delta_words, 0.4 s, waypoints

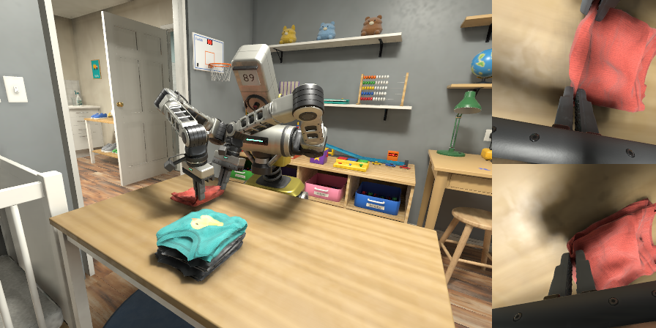R -145 318 764, 1 98 21, -70 -14 70, 8. L -82 318 859, -25 96 -14, -83 -14 55, 5. Base. Camera 1143, 1 26 97, 100 -2 0

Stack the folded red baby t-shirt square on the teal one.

R left 29 up 154 tipnear 14 cw 4 tipright 13 close 1 L left 19 up 154 near 7 tipnear 12 cw 6 tipright 15 close 1 B500500500
